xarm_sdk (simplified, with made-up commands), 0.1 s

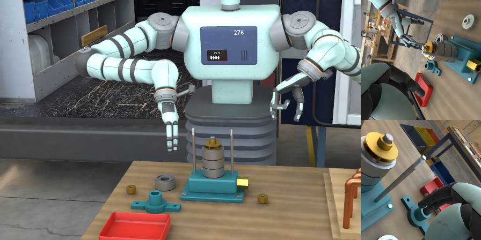R 481 -117 137, 0 0 -100, 97 23 0, 70, tips 13 -2 105, 17 80 106, 3 80 105. L 533 190 237, 42 -3 -91, 8 100 0, 26, tips 13 -13 104, 13 -65 105, 5 -37 62. Base. Camera 1831 191 673, -93 -19 -32, -19 98 -4
right.set_servo_cartesian([481.2, -117.0, 136.8, -179.8, 0.2, 103.4])
right.set_gripper_position(737)
right.move_thumb(12.6, -2.2, 104.5)
right.move_index(17.3, 79.9, 105.6)
right.move_middle(3.1, 80.5, 105.3)
left.set_servo_cartesian([533.1, 190.3, 236.8, 179.9, 25.1, 175.3])
left.set_gripper_position(273)
left.move_thumb(12.7, -12.5, 104.4)
left.move_index(13.1, -65.5, 105.1)
left.move_middle(5.3, -36.5, 62.3)
base.move(0.0, 0.0, 0.0)

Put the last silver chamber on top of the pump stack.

right.set_servo_cartesian([483.3, -130.7, 95.5, -179.8, 0.2, 104.2])
right.set_gripper_position(740)
right.move_thumb(12.7, -2.3, 104.5)
right.move_index(17.3, 80.2, 105.6)
right.move_middle(3.2, 80.7, 105.3)
left.set_servo_cartesian([533.0, 190.5, 236.7, 179.9, 25.1, 175.3])
left.set_gripper_position(272)
left.move_thumb(12.8, -12.2, 104.4)
left.move_index(13.2, -65.3, 105.1)
left.move_middle(5.0, -36.5, 62.6)
base.move(0.1, 0.0, 0.0)
